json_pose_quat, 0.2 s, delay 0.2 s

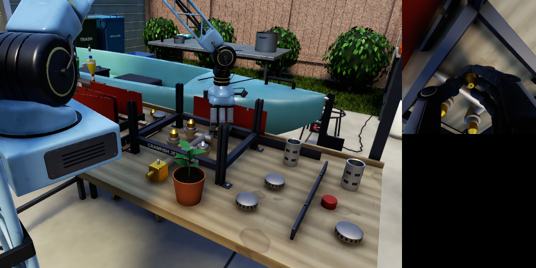R 690 56 93, 0 1 -100, -63 -78 -1, 24, tips 0 -21 175, 30 15 176, 0 26 179, -30 15 176. Base. Camera -96 -614 544, 65 63 -42, 71 -71 3
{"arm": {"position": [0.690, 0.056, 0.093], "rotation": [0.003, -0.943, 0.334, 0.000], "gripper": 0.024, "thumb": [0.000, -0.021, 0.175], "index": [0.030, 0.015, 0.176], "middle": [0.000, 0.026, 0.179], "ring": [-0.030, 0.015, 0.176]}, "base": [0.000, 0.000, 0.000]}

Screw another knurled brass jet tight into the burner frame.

{"arm": {"position": [0.692, 0.054, 0.092], "rotation": [0.002, -0.763, 0.646, -0.001], "thumb": [0.000, -0.021, 0.176], "index": [0.030, 0.016, 0.176], "middle": [0.000, 0.027, 0.178]}}
